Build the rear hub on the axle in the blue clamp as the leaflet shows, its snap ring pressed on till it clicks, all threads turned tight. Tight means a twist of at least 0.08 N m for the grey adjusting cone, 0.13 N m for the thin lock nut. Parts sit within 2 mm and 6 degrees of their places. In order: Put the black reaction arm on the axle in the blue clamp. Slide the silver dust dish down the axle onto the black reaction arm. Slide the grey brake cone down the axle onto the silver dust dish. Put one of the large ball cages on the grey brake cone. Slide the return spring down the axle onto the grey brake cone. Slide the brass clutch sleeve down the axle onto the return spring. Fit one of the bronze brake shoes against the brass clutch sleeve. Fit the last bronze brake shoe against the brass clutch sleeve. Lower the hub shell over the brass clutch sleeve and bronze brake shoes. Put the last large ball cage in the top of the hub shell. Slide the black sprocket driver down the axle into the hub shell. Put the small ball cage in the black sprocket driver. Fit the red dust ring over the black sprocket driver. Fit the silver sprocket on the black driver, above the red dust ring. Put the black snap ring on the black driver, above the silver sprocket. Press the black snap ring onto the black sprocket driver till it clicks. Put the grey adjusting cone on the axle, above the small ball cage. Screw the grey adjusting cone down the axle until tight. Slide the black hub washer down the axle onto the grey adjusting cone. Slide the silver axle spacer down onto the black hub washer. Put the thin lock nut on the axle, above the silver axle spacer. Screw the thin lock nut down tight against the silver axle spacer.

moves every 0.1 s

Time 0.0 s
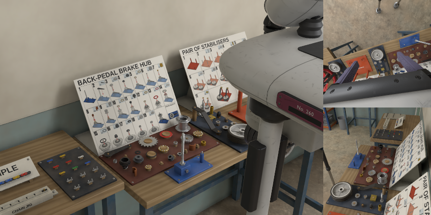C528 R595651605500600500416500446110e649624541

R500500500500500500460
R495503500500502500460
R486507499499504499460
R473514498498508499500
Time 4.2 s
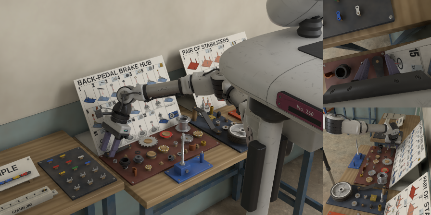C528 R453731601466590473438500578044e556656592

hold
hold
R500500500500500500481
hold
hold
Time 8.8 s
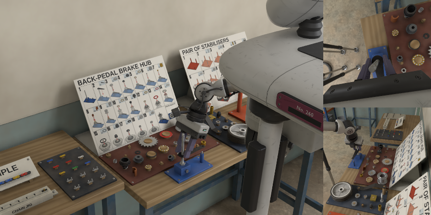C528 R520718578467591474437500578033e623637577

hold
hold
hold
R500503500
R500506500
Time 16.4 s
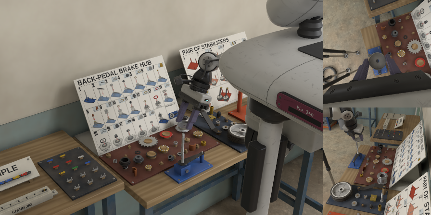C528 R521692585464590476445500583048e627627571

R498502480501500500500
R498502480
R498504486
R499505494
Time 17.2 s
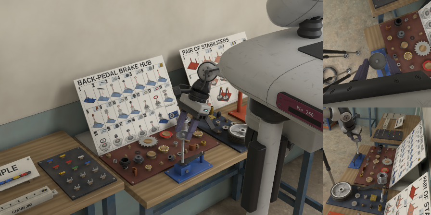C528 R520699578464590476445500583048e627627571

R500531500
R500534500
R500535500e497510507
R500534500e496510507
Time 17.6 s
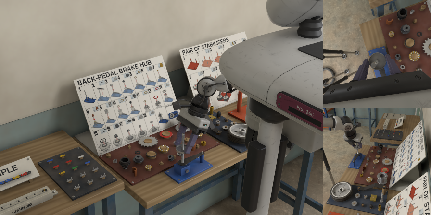C528 R520711578464590476445500583048e625632574

R501532500
R501530500
R500521500
R500512500
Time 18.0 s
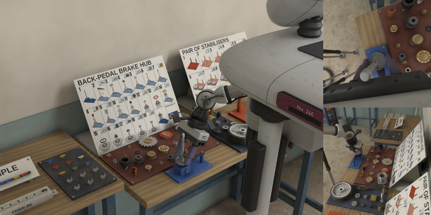C528 R520723578464590476445500583048e624638577

hold
R501502500
hold
R500500500
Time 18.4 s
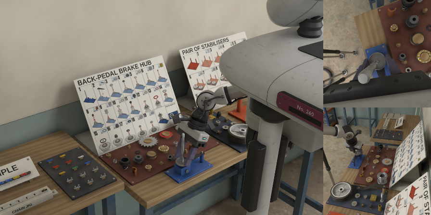C528 R520724578464590476445500584048e623638577

R500500500500500500510
R500500500500500500509
hold
hold
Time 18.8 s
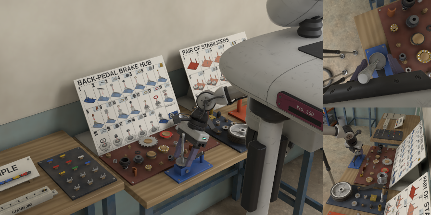C528 R520724578464590476445500584058e623638577

R500499500
R500492500
R500482500
R500468500
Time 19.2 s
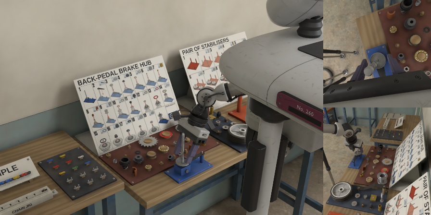C528 R520721578464590477445500584057e624636576

R499456500
R500450500
R498451501
R486460504
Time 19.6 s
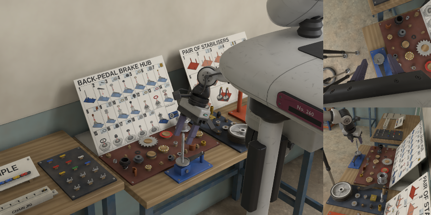C528 R520699578464591477445500584057e626628572

R473472509500500500481
R464495512
R461516514
R462530513
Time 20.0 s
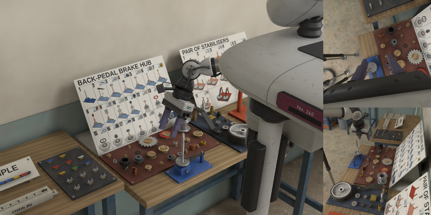C528 R507698583465590476445500583056e614627579

R464535513
R465536513
R465536512
R466536512
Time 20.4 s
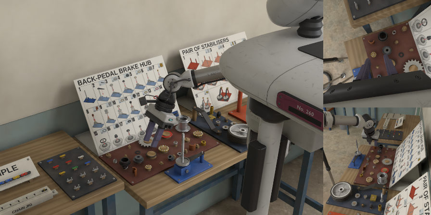C528 R491714589465590476445501583038e599635588

R468534512
R474527510
R482519506
R491510503
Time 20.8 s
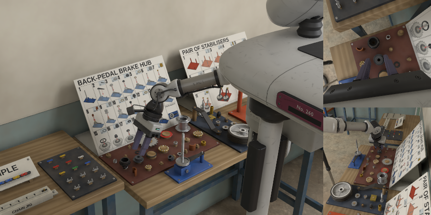C528 R482724592464590476445501583038e587643592

hold
hold
hold
R500507500
R500514500
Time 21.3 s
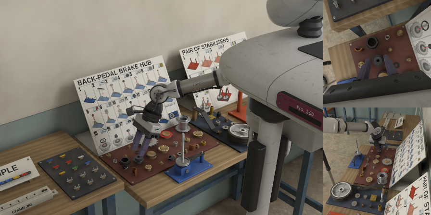C528 R481725592464590477445500584038e586644593

R500515499
R500511500
hold
R500502500
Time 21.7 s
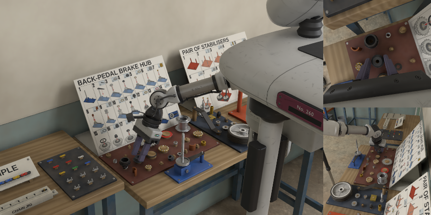C528 R481730592464590476445500584038e585647593

R500500500
R500500500500500500483
hold
hold
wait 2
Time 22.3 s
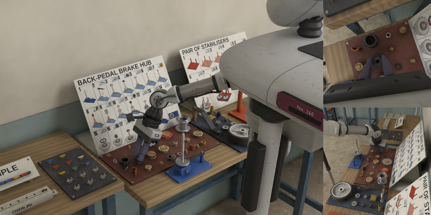C528 R481730592464590476445500584027e585647593

hold
R500495500
R500486500500500500494
R507474497e508482497
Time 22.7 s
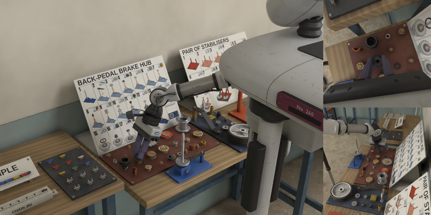C528 R481726592464590477445500584026e586646593

R518465492e521473493
R527461486
R533461483
R535462482
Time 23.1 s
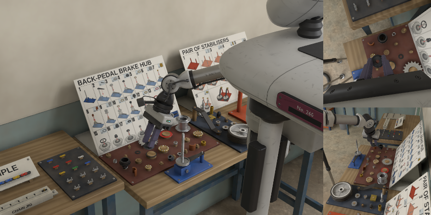C528 R492711586464590477445499584026e597634589

R536463482
R536464482
R536464483
R532468485
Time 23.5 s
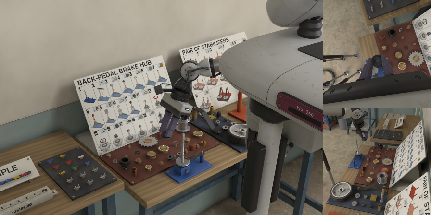C528 R507696579464591477445499584026e613625579

R524476488e526495483
R514485492e516504492
R506494497499500500500e506506498
Re501502500
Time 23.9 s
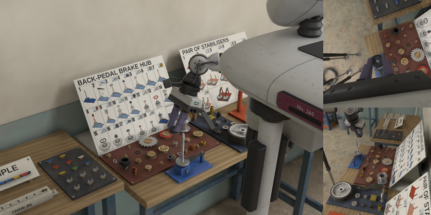C528 R513691576464590477445500584026e621624575

hold
hold
R507500502
R515501503
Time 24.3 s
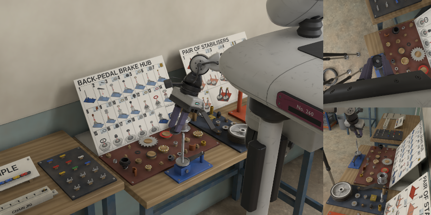C528 R513691577464590477445500584026e621625574

R519502503
R517502503
R511504502
R505506501
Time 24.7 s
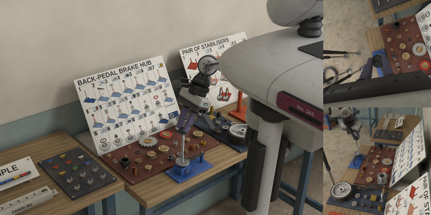C528 R520692578464590477445500584026e627626570

R501507500
R500509500
R499516500
R500525500
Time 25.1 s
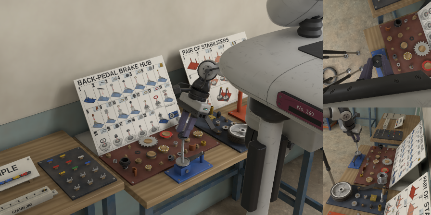C528 R520696578464590477445500584026e627628571

R500531500
R500533500
R500534500
R500533500
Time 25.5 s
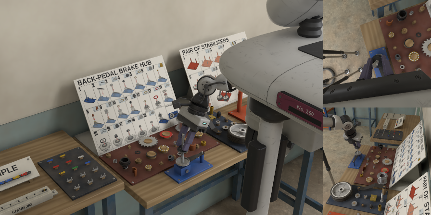C528 R520710578464590476445500584026e626634574

R501531500
R501528500
R500520500
R500511500
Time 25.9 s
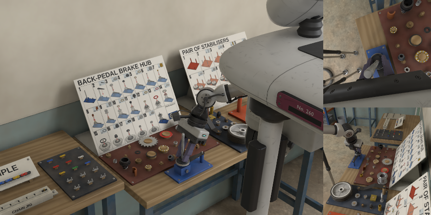C528 R520722578464590476445500584026e625640576

R500504500
hold
hold
R500500500500500500510
R500500500500500500509
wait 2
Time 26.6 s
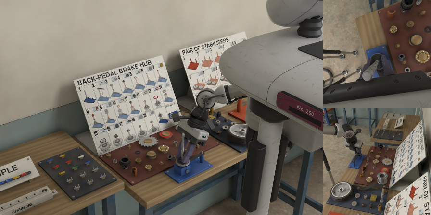C528 R520722578464590477445500584029e625640576

hold
hold
R500495500
R500486500
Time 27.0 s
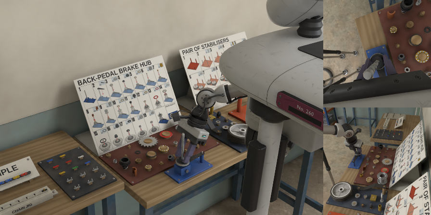C528 R520722578464590477445500584035e625640576

R500473500
R500459500
R500450500
R500446500
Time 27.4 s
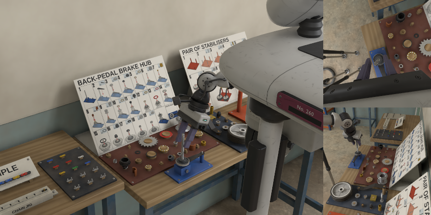C528 R520704578464590477445499584035e627633573

R497451505
R493459514e493484499
R487480524499500500517e485494509
R483507532
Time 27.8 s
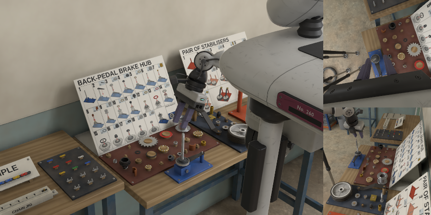C528 R517691585464590477445500584035e624626573

R482529534500500500500
R484540532
R486544529
R486545528
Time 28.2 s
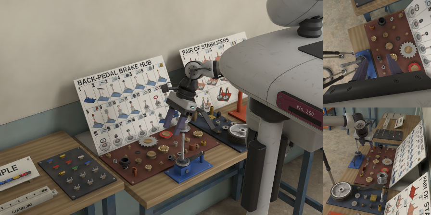C528 R510707598464590476445500584052e615635581

R486545528
R486545528
R488539524
R491529519
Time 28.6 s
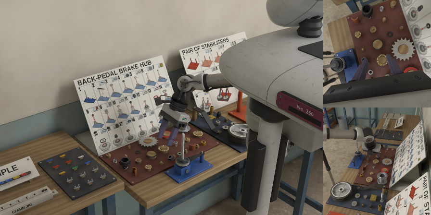C528 R505723608464590476445500584052e606647587

R495518512
hold
R500502501
hold
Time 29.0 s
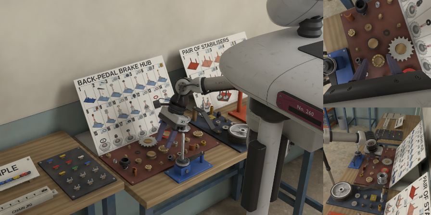C528 R504726610464590476445500584052e604650588

hold
R500507500
R500513501
R500514500
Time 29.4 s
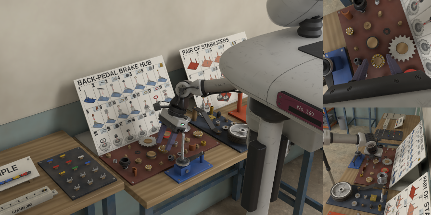C528 R504730610464590477445500584052e604652589

R500510500
R500505500
R500502500
hold
R500500500500499500482
